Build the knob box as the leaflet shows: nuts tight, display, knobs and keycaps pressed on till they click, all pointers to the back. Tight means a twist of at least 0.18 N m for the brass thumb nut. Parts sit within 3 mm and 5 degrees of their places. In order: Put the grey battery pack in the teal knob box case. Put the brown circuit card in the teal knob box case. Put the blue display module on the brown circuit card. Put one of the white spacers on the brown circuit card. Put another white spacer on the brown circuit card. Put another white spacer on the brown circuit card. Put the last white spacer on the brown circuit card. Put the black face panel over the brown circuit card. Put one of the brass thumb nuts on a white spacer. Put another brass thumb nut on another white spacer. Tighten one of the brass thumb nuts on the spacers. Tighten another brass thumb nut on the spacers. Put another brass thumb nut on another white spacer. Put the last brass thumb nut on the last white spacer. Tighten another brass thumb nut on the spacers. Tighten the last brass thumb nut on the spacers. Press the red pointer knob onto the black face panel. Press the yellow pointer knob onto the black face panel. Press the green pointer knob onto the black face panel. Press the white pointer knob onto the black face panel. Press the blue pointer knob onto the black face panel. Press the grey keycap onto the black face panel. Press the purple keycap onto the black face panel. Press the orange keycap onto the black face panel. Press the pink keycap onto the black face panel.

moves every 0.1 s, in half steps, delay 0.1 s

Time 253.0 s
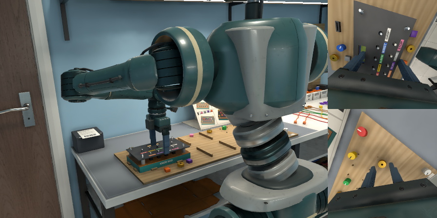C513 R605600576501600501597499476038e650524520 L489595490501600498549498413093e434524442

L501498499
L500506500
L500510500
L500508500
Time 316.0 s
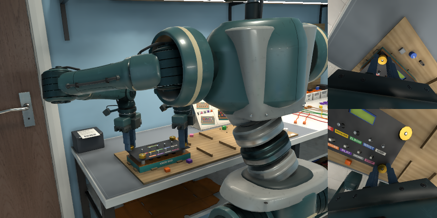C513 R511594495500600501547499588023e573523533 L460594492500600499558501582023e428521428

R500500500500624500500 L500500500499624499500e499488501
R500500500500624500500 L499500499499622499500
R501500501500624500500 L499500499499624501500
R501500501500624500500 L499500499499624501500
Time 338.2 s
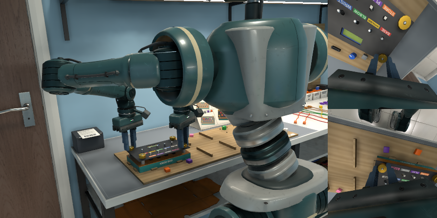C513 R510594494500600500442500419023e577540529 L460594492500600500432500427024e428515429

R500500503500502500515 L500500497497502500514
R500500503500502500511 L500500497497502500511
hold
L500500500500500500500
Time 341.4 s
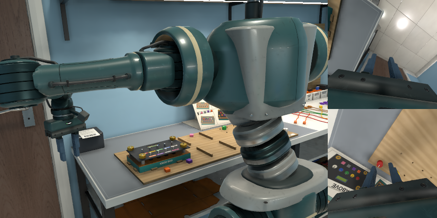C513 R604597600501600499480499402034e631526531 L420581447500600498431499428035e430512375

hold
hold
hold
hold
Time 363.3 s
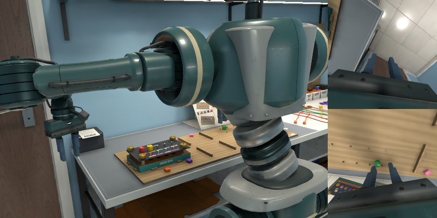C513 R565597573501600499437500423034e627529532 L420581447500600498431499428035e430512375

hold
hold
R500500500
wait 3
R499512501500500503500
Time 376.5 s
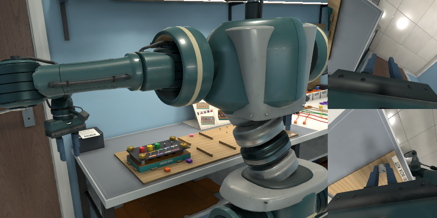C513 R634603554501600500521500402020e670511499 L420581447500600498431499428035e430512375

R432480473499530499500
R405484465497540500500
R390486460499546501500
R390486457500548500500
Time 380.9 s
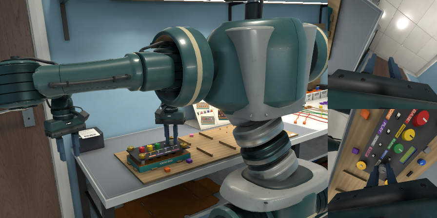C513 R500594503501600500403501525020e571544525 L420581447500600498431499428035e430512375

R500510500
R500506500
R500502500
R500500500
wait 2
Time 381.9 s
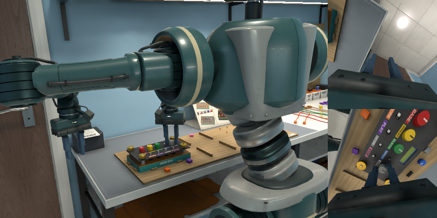C513 R500594503501600501403501525027e571544524 L424582453500600498428499431035e428512379

R516466506 L573512604500522500500
R535474513 L574512605500522500500e484496618
R563482525 L574512605501522501500
R591486537 L573512604501522501500
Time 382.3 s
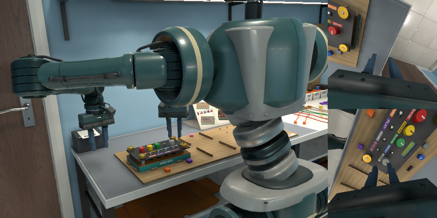C513 R504588504501600500403501525027e574542527 L439585475500600498417499444035e424512401

R605488542 L574512603500522500500
R607490540 L574512603501522499500
R608490542 L573516604501522499500e537506617
R608490542 L571522603501522501500
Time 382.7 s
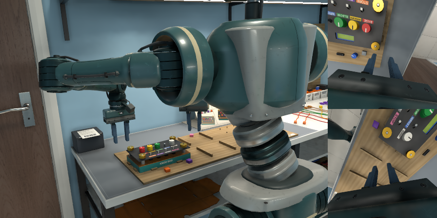C513 R526585513500600501403500525027e595541533 L454588497500600499409499458035e427514427

R607490540 L567532596501520501500
R605492542 L561542585503518500500
R605490542 L541540559503512500500
R602490539 L521534533501508501500
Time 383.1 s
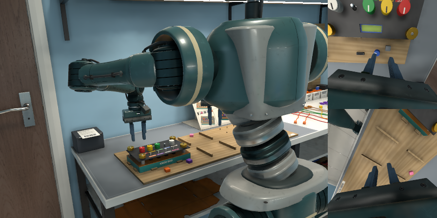C513 R548583522500600500403500525027e620536532 L468595516500600499404500471035e437518449

R585492531 L508520512
R559494524 L502508504
R532498513
R512500505
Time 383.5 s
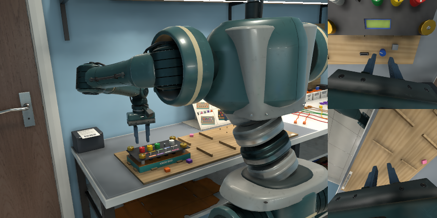C513 R564581529501600500403501525027e638531527 L470598518499600499404499473035e441521454

hold
hold
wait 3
L501512493500500497500
L505526488
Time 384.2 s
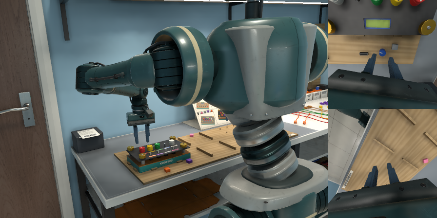C513 R565582529501600500403501525027e640530526 L469599518499600499404499473035e441521454

L504536490
L501534499
L500522500
L500510500
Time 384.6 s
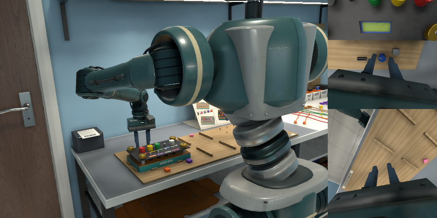C513 R565581529501600500403501525027e640530526 L470605517501600499404500473035e441524453

hold
L500502500
L500500500500502500465
hold
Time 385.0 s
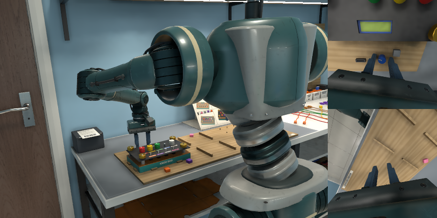C513 R565581529501600500403501525027e640530526 L470606517501600499404500472035e442525453

hold
hold
hold
hold
L500486500e497488500
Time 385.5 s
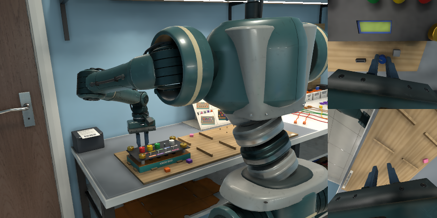C513 R565582529501600500403501525027e640530526 L470606517501600499404500473020e442525453

L500472500500498500500e496478502
L504460498500488500500
L511458491500476500500
L520448483500452500500
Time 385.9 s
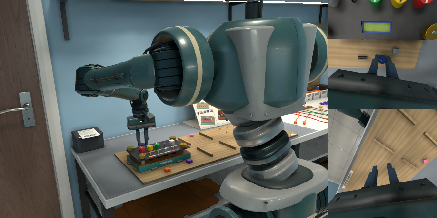C513 R565582529501600500403501525027e640530526 L470601517501600499405500470020e441521453

L530446476499432499500
L533456473497418500500
L534474471497414500500e496486496
L534484471500414500500e497488497
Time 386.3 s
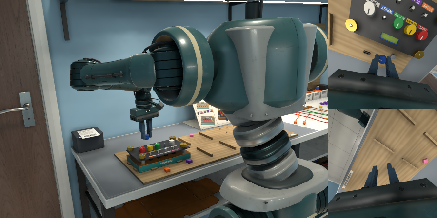C513 R565581529501600500403501525027e640530526 L476591512501600499426500432020e438517451

L534486471500416500500
L534488471500416500500
L536488473499414499500
L537488471499414499500
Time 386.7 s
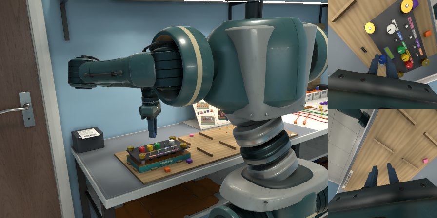C513 R565581529501600500403501525027e640530526 L483587506500600500479500402020e438516450

L535488470499414499500e500498500
L534490471499418501500e502492504
L531494474499422501500
L523500480500442500500
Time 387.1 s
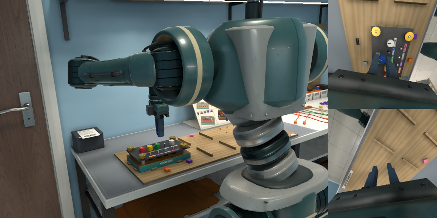C513 R565582529501600500403501525027e640530526 L490585501500600500539500408020e438515450

L512506490499466499500
L504508496499484499500
L501504499500494500500
hold
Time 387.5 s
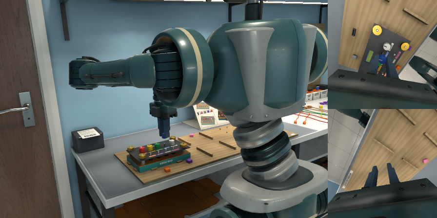C513 R565581529501600500403501525027e640531526 L493586498501600499565499424020e438516450

L500500500
hold
hold
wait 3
L499516499
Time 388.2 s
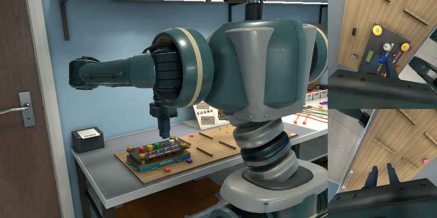C513 R565582529501600500403501525027e640531526 L493586498500600499565499424020e438516450

L498532496500502500500
L498532496
L499518499
L500510500
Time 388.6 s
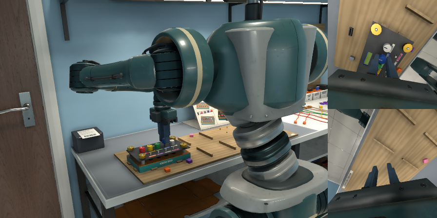C513 R565582529501600500403501525027e640531526 L493591497500600499564499423020e438519450

L500510500
L500512500
L500512500
L500512500
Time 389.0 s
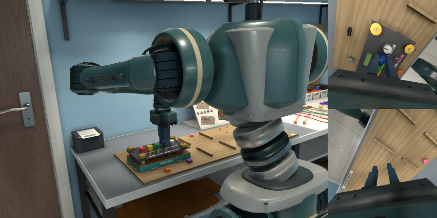C513 R565582529501600500403501525027e640531526 L493593497500600499564499423020e438520450

L500512500
L500512500
hold
L500508500500500500500
L500502500
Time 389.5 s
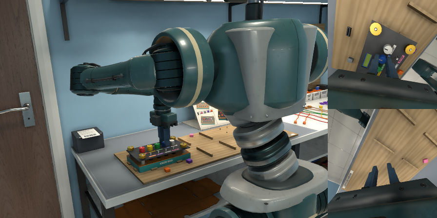C513 R565581529501600500403501525027e640531526 L493594497500600500564500423020e438521450

hold
hold
L500502500500500500514
L500502500500500500507
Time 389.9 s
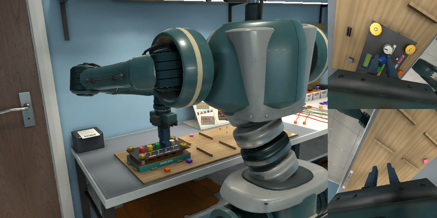C513 R565581529501600500403501525027e640531526 L493594497500600500564500423020e438521450

hold
hold
L500496500
L500482500
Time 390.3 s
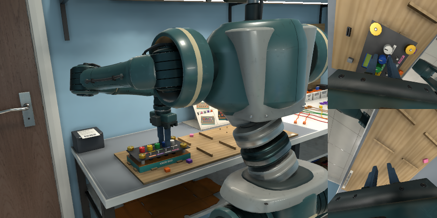C513 R565581529501600500403501525027e640531526 L493594497500600500564500423027e438521450

L499468501500502500500
L486468506500504500500
L467478513500510500500
L436490526500518500500e483484477
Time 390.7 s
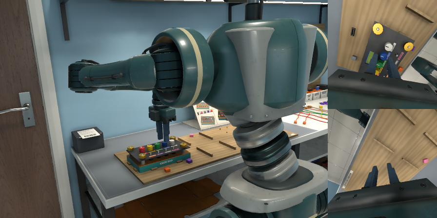C513 R565581529501600500403501525027e640531526 L491588498500600500563500422027e437518449

L413498537500524500500e483488474
R500500500 L401510540500526500500e488496481
L404524537500528500500
L424538531500522500500
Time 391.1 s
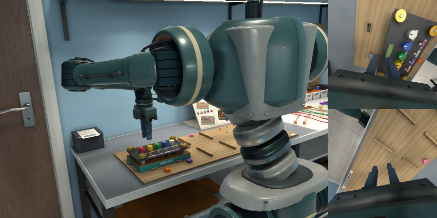C513 R565582529501600500403501525027e640530526 L473590505500600499548499412027e434516445

L450544519501514501500
L475542510501508501500
L493534505
L501520501
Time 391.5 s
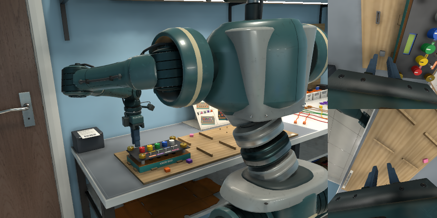C513 R565581529501600500403501525027e640530526 L464598509501600499540499408027e434520444

hold
hold
hold
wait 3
L499512499500494500500
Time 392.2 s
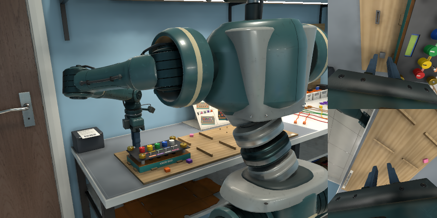C513 R565581529501600500403501525027e640531526 L464600509500600499540499408027e435522444

L499524499500490500500
L499532499500492500500
L500528500
L500518500
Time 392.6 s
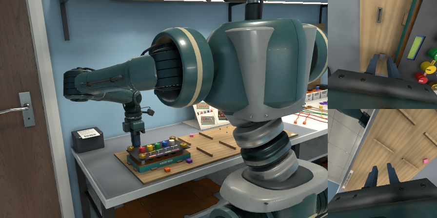C513 R565581529501600500403501525027e640531526 L464604508500600499544499410027e435524444

L500508500
L500504500
hold
L500500500500500500473
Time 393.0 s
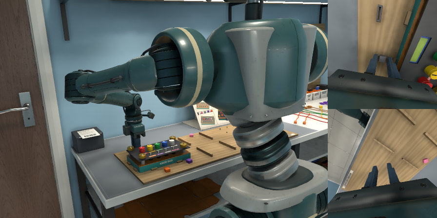C513 R565581529501600500403501525027e640531526 L464606508500600500544499410027e436525444

hold
hold
hold
hold
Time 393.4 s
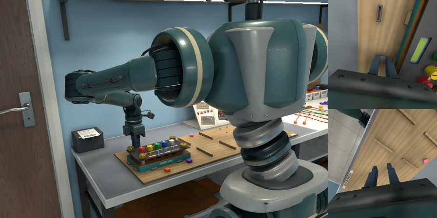C513 R565581529501600500403501525027e640531526 L464606508500600499544499410018e436525445

hold
L500486500
L500472500e497480500
L503456497
L510446492
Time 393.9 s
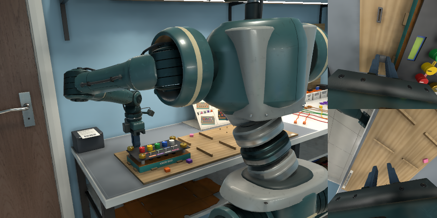C513 R565581529501600500403501525027e640530526 L464602508500600500544500410018e435523444

L530436479499498499500
L553434462
L575450447499498501500
L590468436499498501500e500482503
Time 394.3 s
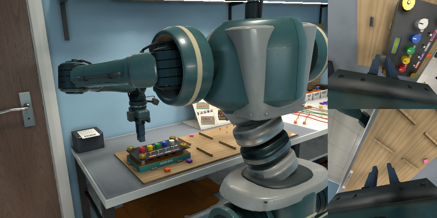C513 R565581529501600500403501525027e640530526 L472589503500600500545500411018e433517442

L596484433499496499500e505490510
L592492435499496499500
L568502451
L540508471
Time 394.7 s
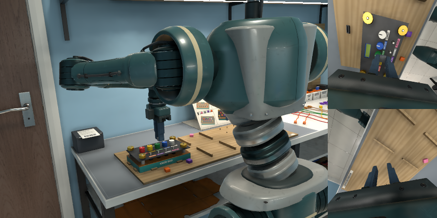C513 R565581529501600500403501525027e640530526 L491586490500600500547500412018e434515443

L519508488
hold
L503502500
hold
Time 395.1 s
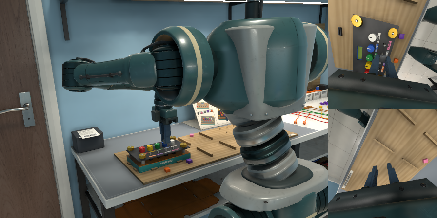C513 R565581529501600500403501525027e640530526 L495587487500600500547500412018e435517445

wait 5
L497516497
L494532497500498500500
L497530497
L499518499
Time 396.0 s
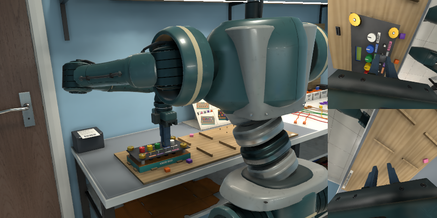C513 R565581529501600500403501525027e640530526 L494590487500600500548500412018e435518445

L500510500
L500510500
L500512500
L500512500
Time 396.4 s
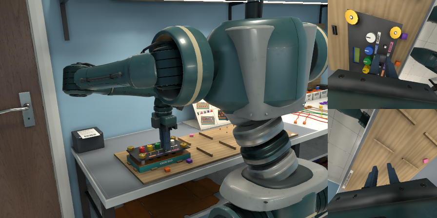C513 R565581529501600500403501525027e640530526 L494593487500600500548500412018e435520445

L500512500
L500516500
L500516500
hold
L500510500
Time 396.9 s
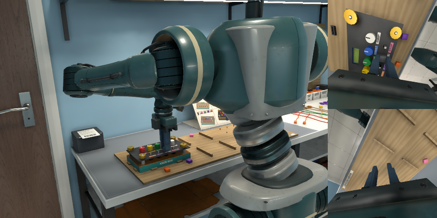C513 R565581529501600500403501525027e640530526 L494594487500600500548500412018e435521445

L500502500
L500500500
hold
hold
hold
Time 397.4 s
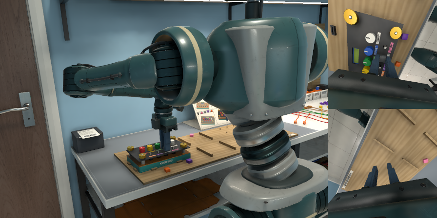C513 R565581529501600500403501525027e640530526 L494594487500600500548500412018e435521445

L500500500500500500515
L500500500500500500507
hold
hold
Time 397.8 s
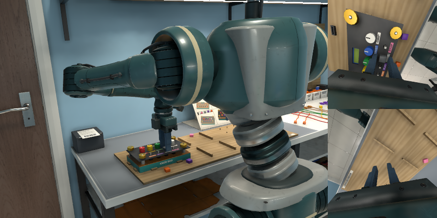C513 R565581529501600500403501525027e640530526 L494594487500600500548500412026e435521445

L500498500
L500484500
L500470500500502500500
L506470500500512500500
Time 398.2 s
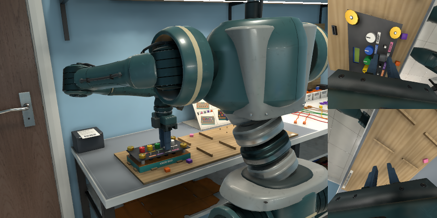C513 R565581529501600500403501525027e640530526 L494592487500600500548500412025e435520445

L513478498500524500506e503482508
L525486493500548500500e511486518
L535494491500568500500e517490526
L540500488500578500500e520496529
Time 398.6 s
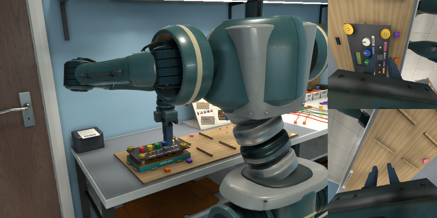C513 R565581529501600500403501525027e640530526 L498588486500600500524500403031e436517446

L542500490500582500500e523496531
L542500490500584500500e521494530
L542502490500582500500e527494533
L543502491500582500500
